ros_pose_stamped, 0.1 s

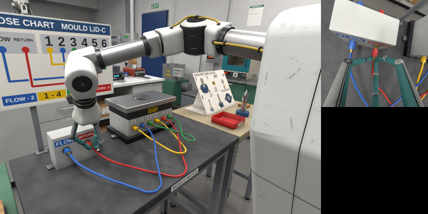R 590 128 78, 36 -12 -93, -16 -98 7, 5, tips 0 -10 201, 6 5 200, -4 8 200. Base. Camera -15 268 429, 77 -55 -32, -57 -82 4
pose: {position: {x: 0.5903, y: 0.1277, z: 0.0784}, orientation: {x: 0.978, y: -0.075, z: 0.187, w: 0.049}}
gripper: {position: 0.0049}
thumb: {thumb_x: 0.0000, thumb_y: -0.0102, thumb_z: 0.2007}
index: {index_x: 0.0058, index_y: 0.0050, index_z: 0.1997}
middle: {middle_x: -0.0035, middle_y: 0.0078, middle_z: 0.2001}
base: {forward: 0.0000, left: 0.0000, turn_left: 0.000}

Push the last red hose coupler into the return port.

pose: {position: {x: 0.5961, y: 0.1288, z: 0.0785}, orientation: {x: 0.978, y: -0.079, z: 0.189, w: 0.046}}
gripper: {position: 0.0016}
thumb: {thumb_x: 0.0000, thumb_y: 0.0052, thumb_z: 0.1956}
index: {index_x: 0.0000, index_y: -0.0098, index_z: 0.1950}
middle: {middle_x: -0.0054, middle_y: 0.0034, middle_z: 0.1998}
base: {forward: 0.0000, left: 0.0001, turn_left: 0.000}
